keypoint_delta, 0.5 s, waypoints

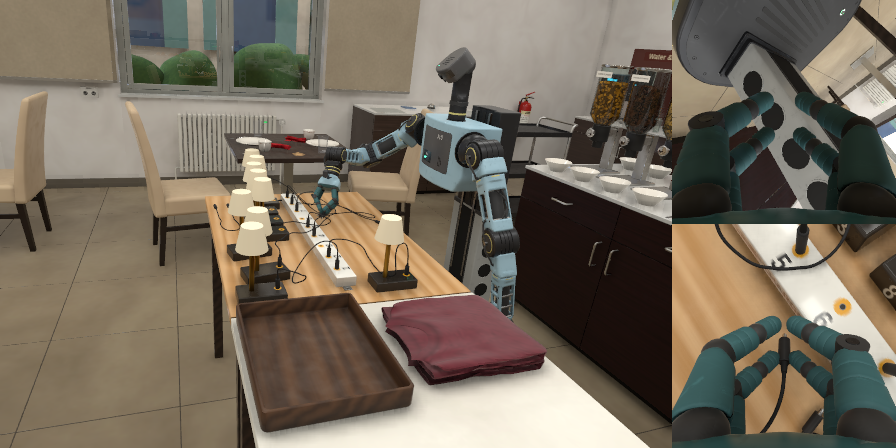R -6 597 1715, -16 82 -54, -96 0 28, 3, tips 18 -10 131, 19 10 131, -19 12 132, -19 -12 132. L 583 992 1542, -12 63 76, -78 -53 32, 17, tips 19 17 131, 19 -17 131, -19 -16 131, -19 17 131. Base. Camera 1465, 2 36 93, 100 -7 0

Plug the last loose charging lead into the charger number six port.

R459475469552525552541525533t500500500i500500500m500482492r500518492 L500500500497498502504502499t500500499i500499499m500500500r500500500 B500500500
